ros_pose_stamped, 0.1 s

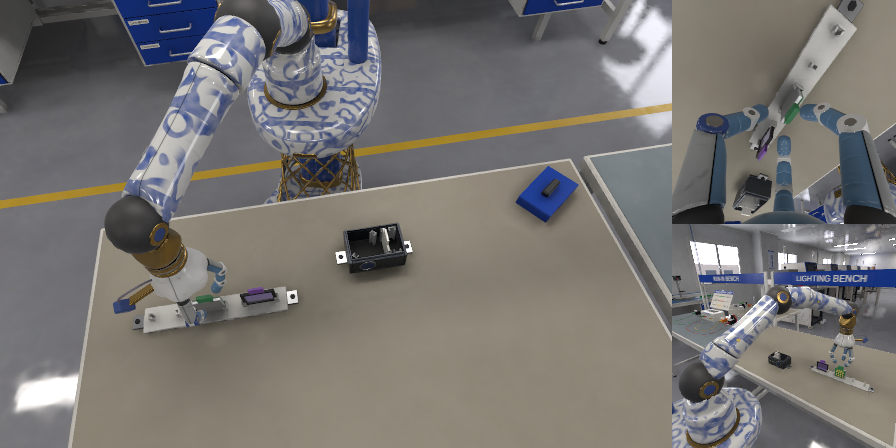R 644 -88 957, 0 1 -100, -97 -25 0, 42, tips 0 -29 146, 25 15 147, -25 15 147. Base. Camera 898 199 1663, -51 -7 -86, -8 100 -4
pose: {position: {x: 0.6439, y: -0.0882, z: 0.9571}, orientation: {x: -0.790, y: 0.612, z: 0.003, w: 0.004}}
gripper: {position: 0.0421}
thumb: {thumb_x: 0.0000, thumb_y: -0.0289, thumb_z: 0.1465}
index: {index_x: 0.0252, index_y: 0.0147, index_z: 0.1466}
middle: {middle_x: -0.0252, middle_y: 0.0145, middle_z: 0.1467}
base: {forward: 0.0000, left: 0.0000, turn_left: 0.000}

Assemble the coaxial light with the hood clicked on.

pose: {position: {x: 0.6454, y: -0.0893, z: 0.9575}, orientation: {x: -0.789, y: 0.615, z: 0.000, w: 0.004}}
gripper: {position: 0.0420}
thumb: {thumb_x: 0.0000, thumb_y: -0.0286, thumb_z: 0.1464}
index: {index_x: 0.0252, index_y: 0.0149, index_z: 0.1465}
middle: {middle_x: -0.0253, middle_y: 0.0146, middle_z: 0.1467}
